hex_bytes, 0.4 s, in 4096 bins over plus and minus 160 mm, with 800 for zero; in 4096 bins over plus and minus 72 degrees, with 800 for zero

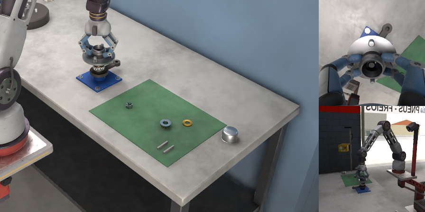R -179 934 1538, 0 100 -1, 98 0 -17, 39, tips 18 -28 131, 18 27 131, -18 29 131, -18 -28 131. Base. Camera 1049, 3 61 79, 100 -5 0

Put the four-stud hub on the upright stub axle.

8027FE918800800800CDF800800800800800800800800800800800800800800800
